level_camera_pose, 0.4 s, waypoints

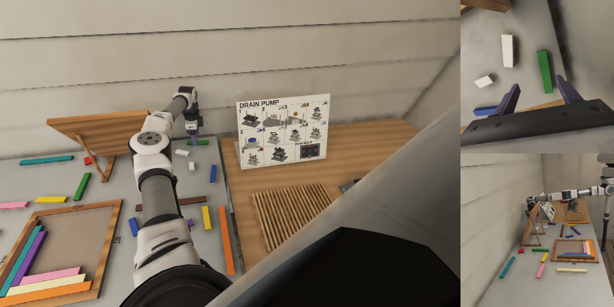R -164 597 662, 2 100 -1, -3 1 100, 73. Base. Camera 658, 0 73 68, 100 0 0
R459649415502600499497501600073 B500500500

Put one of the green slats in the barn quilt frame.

R459659416501600499498501600073
